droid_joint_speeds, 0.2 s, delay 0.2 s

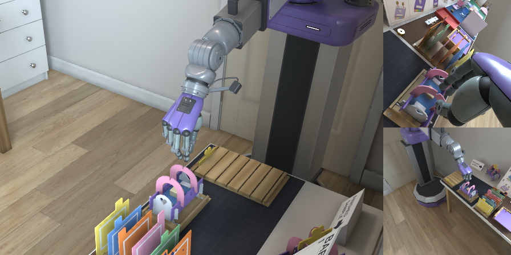R joints -3 76 88 6 -40 -9, 705 62 864, -2 0 -100, 99 16 -2, 16, tips 15 32 122, 23 63 123, 6 62 123, -9 31 78, -18 32 70. Torso joints 705. Camera 1427 553 1494, -70 -47 -54, -58 81 5

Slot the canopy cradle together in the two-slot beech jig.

[0.31, -0.03, -0.064, 0.96, -0.64, -2.01, 0.84, 0.000, 0.000, 0.000, 0.000, 0.011, 0.000, 0.000, 0.000, 0.000, 0.000, -0.002, -0.009, 0.005, 0.000, -0.006, 0.000]
